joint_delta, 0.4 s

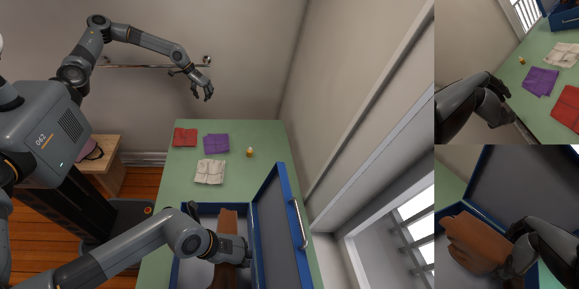R joints 60 72 -64 99 59 -55 49, 681 -287 157, 0 0 -100, 100 1 0, 58, tips 17 0 123, 26 75 125, 6 75 125, -15 70 121. L joints 61 109 -80 99 -55 34 149, 534 412 182, 2 0 -100, -94 33 -1, 30, tips 17 -24 123, 26 -70 125, 6 -71 125, -15 -70 121. Torso joints 616. Base. Camera 665 -450 825, -5 65 -76, 100 5 -2

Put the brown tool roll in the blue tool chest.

R486496497492490516500485t501522500i499491498m500493498r500497499 L500501500500501500499501t500500500i500499500m500500500r500500500
